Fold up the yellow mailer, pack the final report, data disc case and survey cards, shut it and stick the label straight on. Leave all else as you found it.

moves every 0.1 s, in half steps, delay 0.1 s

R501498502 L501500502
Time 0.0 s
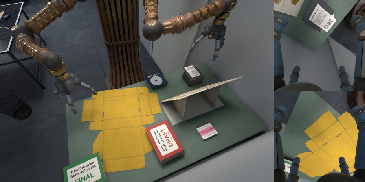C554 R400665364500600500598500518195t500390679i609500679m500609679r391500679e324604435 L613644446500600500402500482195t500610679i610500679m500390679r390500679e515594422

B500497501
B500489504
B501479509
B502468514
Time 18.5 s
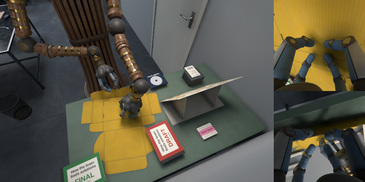C554 R447690396540570441566433466044t500464680i528504677m500528677r472500677e317623437 L474702354464593495558526577041t500529678i532500679m500468679r469499679e463606450

R505488436
R505498438t500508497i497496499m500497499r503500499
R503504437t500497502i513499506m500514506r486500506 Lr483501506
R501516445 Lt500522507
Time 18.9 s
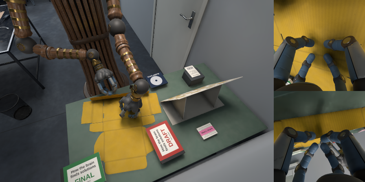C554 R448688383540570441566433466024t500474676i518500673m500518673r482500673e318622434 L474702354464593495558526577041t500529678i532500679m500468679r469499679e463607450

R502528459496500500500t500493504
R499532473493500501500t500494503
R499528484489500499500
R500516487494500499500t500490505 L496528514t500522506
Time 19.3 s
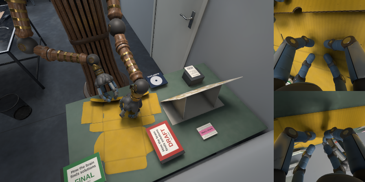C554 R448693377539568439567433468037t500475676i531500679m500531679r469500679e320622433 L474702354464593494558527577041t500530678i532500679m500468679r468499679e463606450

R502494492503500499500t500487507i501500500e497500501
R502476501511500501500t500484507e492496494 Lr484501506
R497466516515500500500t500485506 Lr484501506
R495472529526500506500t500488504
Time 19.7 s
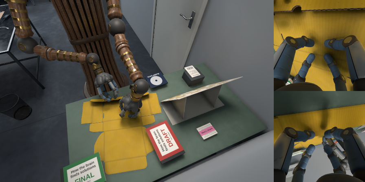C554 R448690378539571442567434464045t500467680i532500679m500532679r468500679e320622434 L474702354464593494557527577043t500531677i532500679m500468679r468500679e463606450

R497488536542502513500
R499504535551502517500t500498501 Lt500519507
R502518534550502521500t500502499
R501526531542500519500t500506498 Lt500518507
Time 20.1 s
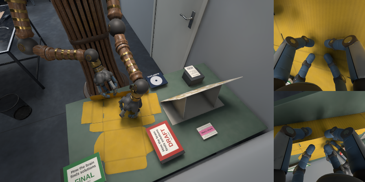C554 R447689385531589466571455446053t500459682i532500679m500532679r468500679e323622430 L474702353464593495557526578043t500531677i532500679m500468679r468500679e463607450

R501526527532500517500t500508497
R500520518523502513500
R500512509514502509500
R501506503506500505500t500502499
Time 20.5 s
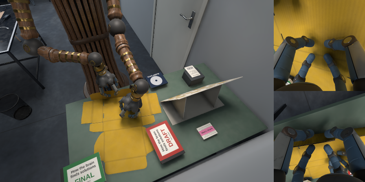C554 R447694391520597486574476438045t500467679i532500679m500532679r468500679e332622428 L474702354464593495557526578042t500531678i532500679m500468679r468499679e463607450

L496528514t500518507
Lr483502506
hold
hold
R495500496500496500500t500505500i495500500m500496500r505500500 L496492518t500501503i495500500m500505500r501501502
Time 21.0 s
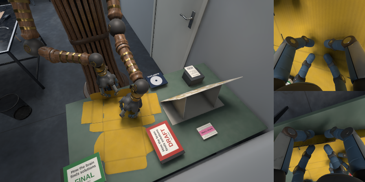C554 R447695391518598488575478437044t500468679i532500679m500532679r468500679e334622427 L474702354464593495558526577042t500530678i532500679m500468679r468499679e463607450

R493500490500494500500 L496456527t500497502r504501501
R494498493500496500500t500505500i495500500m500495500r505500500 L505434537498498499500t500490499i494500500m500506500r511501498
Rt500505500i495500500m500495500r505500500 L514426551496498494500t500489498i494500500m500506500r511500498
Rt500505500i500501500m500495500r505500500 L522438567493498490500i495500500m500506500r508500499
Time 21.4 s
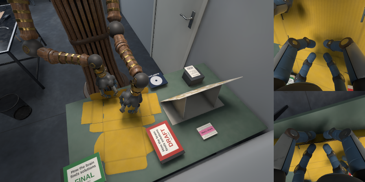C554 R446695389518598489577479440034t500474679i528500679m500528679r473500679e333621426 L475692359466594494557526578034t500527680i526500679m500473679r472500680e459613458

R498500504t500505500i501500500m500495500r505500500 L532458583492496485500t500489495i486500494m500514494r515500493
Rt500505500m500495500r506500500 L538476597491494481500t500499499i498500499m500502499r502500499
Rt500505500m500495500r505500500 L539482611491494481500r499500500
Rt500499500m500495500r506500500 L532488616492494483500t500504502i505500503m500495503
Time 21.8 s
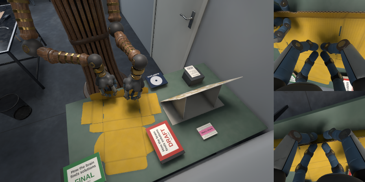C554 R446695390518598489577478440023t500480679i528500679m500522679r479500679e333621426 L482684377479597487558523578017t500519677i518500677m500482677r482500677e456624479

Rt500498500m500495500r506500500 L514512602495496491500
Rm500495500r506500500 L499540577
Rm500494500r506500500 L496556538
R496500500500498500500m500494500r506500500 L495556506
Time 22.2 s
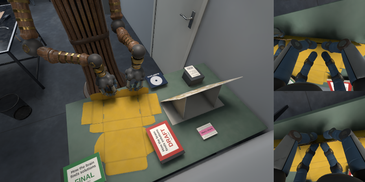C554 R446695390518598488577478440019t500478679i528500679m500516679r485500680e333621426 L485688396485597483557523579021t500519677i522500679m500478679r478500678e456632503

R482500505500496500500m500494499r504500499 L482538505502496501500
R467500513500492500500m500494499r504497497 L465516519500492500500t500504503
R450498521500488500500m500494500r504496497e450496503 L446504535498490499500t500505503
R441496523500486500500t500507497i492500497m499493496r511499495e439490498 L435498545500488500500
